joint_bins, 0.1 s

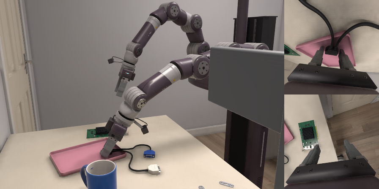R joints -6 22 35 81 160 -22 39, 560 -169 149, 37 -10 -92, -27 -96 0, 78. L joints 2 85 6 25 23 39 -45, 735 154 21, 44 -23 -87, 47 88 0, 49. Torso joints 684. Camera 976 967 438, -42 -87 -24, -90 44 -2

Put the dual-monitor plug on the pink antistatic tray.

128 128 128 128 128 128 128 213 128 128 128 128 128 128 128 146 128
